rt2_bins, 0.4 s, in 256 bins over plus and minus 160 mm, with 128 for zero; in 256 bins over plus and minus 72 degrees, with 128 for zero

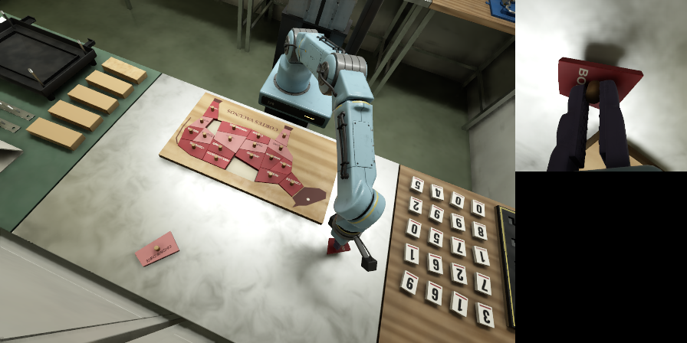R 718 330 56, 15 21 -97, 80 -59 0, 10. Base. Camera 960 121 697, -48 -10 -87, -38 92 10

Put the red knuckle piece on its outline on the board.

0 109 87 153 128 128 140 254 128 128 128
